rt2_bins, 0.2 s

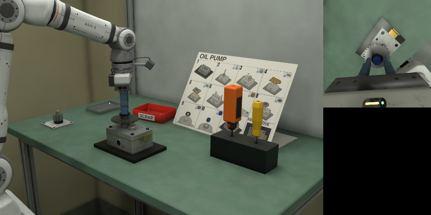R 509 12 135, 0 0 -100, -65 -76 0, 36. Camera -182 -963 491, 63 72 -29, 75 -66 -2

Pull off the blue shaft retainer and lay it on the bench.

0 128 128 128 128 128 128 255
